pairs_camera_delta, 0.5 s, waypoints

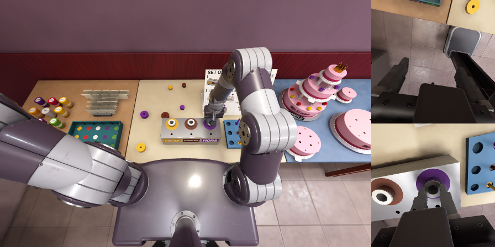R 143 -14 844, 0 47 88, 100 -1 0, 28. L -415 148 564, 0 47 88, 100 -1 0, 94. Base. Head 0 62. Camera 886, 0 -47 -88

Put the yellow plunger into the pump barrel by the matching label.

R: position x=+81 y=+27 z=-26 | L: position x=+0 y=+0 z=+0
